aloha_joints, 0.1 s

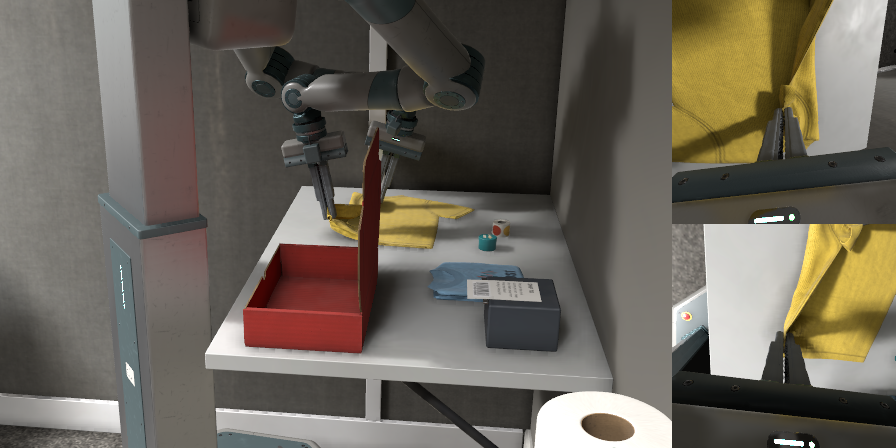R joints 53 -3 -116 108 43 -94 70, 294 73 50, 17 -12 -98, 77 -60 21, 3. L joints 34 22 -61 91 40 -106 -74, 481 167 32, -17 22 -96, -76 60 27, 4. Torso joints 900. Base. Camera -585 -1430 634, 48 81 -33, 86 -51 0
[0.592, 0.383, -1.073, 1.585, 0.699, -1.856, -1.284, 0.03, 0.927, -0.049, -2.023, 1.880, 0.752, -1.642, 1.224, 0.03, 0.900, 0.000, 0.000, 0.000]

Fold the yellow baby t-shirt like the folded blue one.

[0.592, 0.382, -1.073, 1.585, 0.699, -1.856, -1.284, 0.05, 0.926, -0.044, -2.021, 1.879, 0.755, -1.633, 1.218, 0.00, 0.900, 0.000, 0.000, 0.000]
